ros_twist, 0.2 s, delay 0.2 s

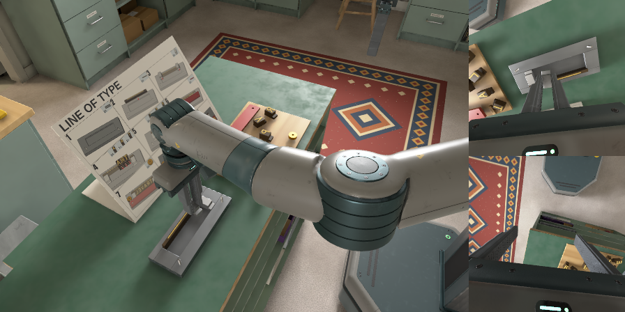R 425 -174 1095, 0 0 -100, 0 100 0, 128. L 727 403 928, 0 -1 -100, 29 96 -1, 19. Camera 450 789 1604, 27 -62 -74, -93 -37 -3

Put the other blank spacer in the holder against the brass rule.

right_twist: {linear: {x: 0.000, y: 0.000, z: 0.000}, angular: {x: 0.00, y: 0.00, z: 0.00}}
right_gripper: {position: 0.128}
left_twist: {linear: {x: 0.013, y: 0.102, z: -0.046}, angular: {x: 0.00, y: 0.00, z: 0.18}}
left_gripper: {position: 0.000}
